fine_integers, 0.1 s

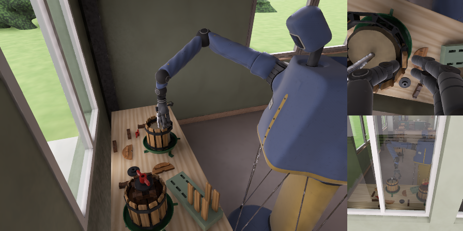R 767 -223 299, -2 4 -100, -62 78 5, 24, tips 0 -24 177, 15 22 178, -15 23 178. Base. Camera 471 882 1095, 17 -83 -54, -98 -18 -4
76713,-22280,29856,10361,-29588,-724,2412,0,-2393,17675,1517,2228,17808,-1517,2310,17787,0,0,0

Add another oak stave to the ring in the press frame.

76067,-21239,32006,11381,-29189,-742,2472,0,-2410,17672,1517,2251,17804,-1517,2336,17783,-5,8,0
